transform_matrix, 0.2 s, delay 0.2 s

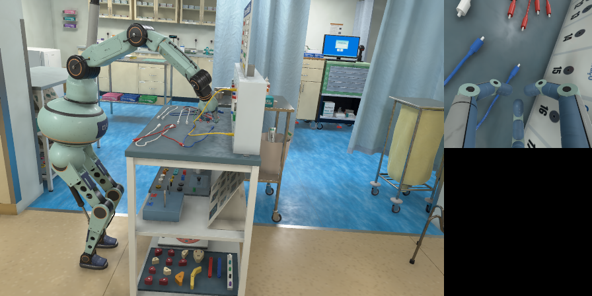R 635 -88 920, 23 52 -82, 97 -3 25, 21, tips 0 -19 133, 16 10 132, -16 10 132. Base. Camera 687 -1699 1336, 0 94 -33, 100 2 7
matrix: -0.101 0.968 0.231 0.635 0.855 -0.034 0.518 -0.088 0.509 0.250 -0.824 0.920; gripper: 0.021; thumb: 0.000 -0.019 0.133; index: 0.016 0.010 0.132; middle: -0.016 0.010 0.132
base: 0.000 0.000 0.000

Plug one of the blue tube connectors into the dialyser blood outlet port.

matrix: -0.220 0.952 0.211 0.636 0.842 0.076 0.533 -0.076 0.492 0.295 -0.819 0.895; gripper: 0.022; middle: -0.015 0.010 0.132
